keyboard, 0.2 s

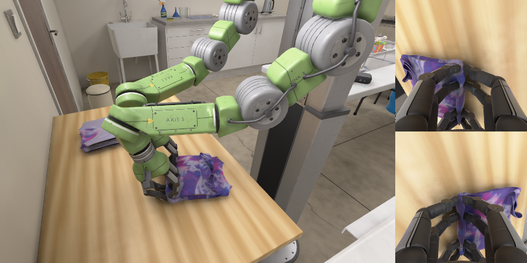R -94 498 538, 32 95 3, 94 -32 12, 2, tips 18 -10 143, 18 8 143, -18 10 143, -18 -9 143. L -81 498 419, 32 95 4, -94 33 -12, 2, tips 19 10 143, 18 -8 143, -18 -8 143, -18 10 143. Base. Camera 518, 1 57 82, 100 -1 0

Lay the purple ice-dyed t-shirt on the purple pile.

R> d2 r1 x2 L> d2 x2
